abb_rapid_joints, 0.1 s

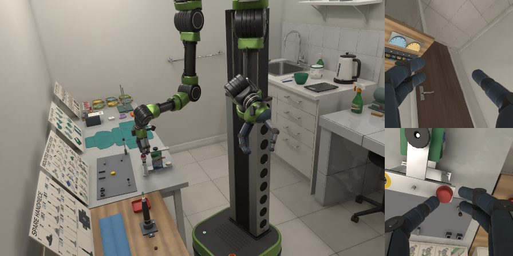R joints -14 1 93 -38 -101 -79, 462 -190 953, 2 3 -100, 2 100 3, 27, tips 0 -22 146, 12 22 147, -12 22 147. L joints 36 -4 134 -45 -78 -108, 388 562 1228, 41 46 -79, -38 87 31, 67, tips 0 42 145, 12 -42 147, -12 -41 147. Torso joints 827. Base. Camera 1051 1188 1705, -51 -76 -40, -81 58 -8
T_ROB_R: MoveAbsJ [-14.0,1.0,92.6,-37.6,-101.3,-79.2], vmax, fine, tool0;
T_ROB_R: g_MoveTo 26.7;
T_ROB_R: Set_thumb [0.0,-22.1,145.6];
T_ROB_R: Set_index [11.5,21.6,146.8];
T_ROB_R: Set_middle [-11.5,21.8,147.1];
T_ROB_L: MoveAbsJ [36.3,-4.0,133.9,-44.8,-78.4,-108.1], vmax, fine, tool0;
T_ROB_L: g_MoveTo 66.8;
T_ROB_L: Set_thumb [0.0,42.3,145.3];
T_ROB_L: Set_index [11.5,-41.8,146.8];
T_ROB_L: Set_middle [-11.5,-41.4,146.7];
Set_torso [827.0];
Set_base [0.0,0.0,0.0];

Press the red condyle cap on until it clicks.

T_ROB_R: MoveAbsJ [-17.0,2.7,89.7,-38.5,-103.3,-77.0], vmax, fine, tool0;
T_ROB_R: g_MoveTo 28.3;
T_ROB_R: Set_thumb [0.0,-22.7,145.6];
T_ROB_R: Set_index [11.5,21.5,146.8];
T_ROB_R: Set_middle [-11.5,22.7,147.1];
T_ROB_L: g_MoveTo 67.2;
T_ROB_L: Set_thumb [0.0,42.2,145.3];
T_ROB_L: Set_index [11.5,-42.0,146.7];
T_ROB_L: Set_middle [-11.5,-41.7,146.8];
